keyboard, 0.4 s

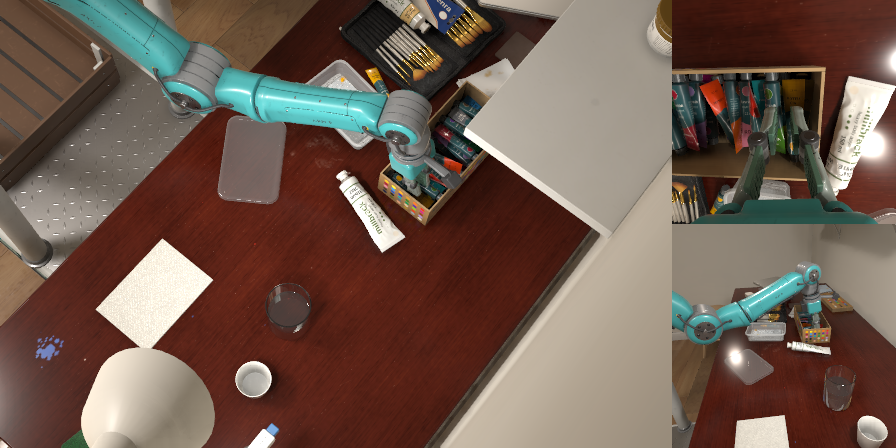R 203 1630 700, 20 98 -8, -64 7 -77, 13. Camera 1692, 3 93 35, 100 -3 0

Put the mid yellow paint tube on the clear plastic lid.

> a13 r8 w10 k4 e1 j3 z8
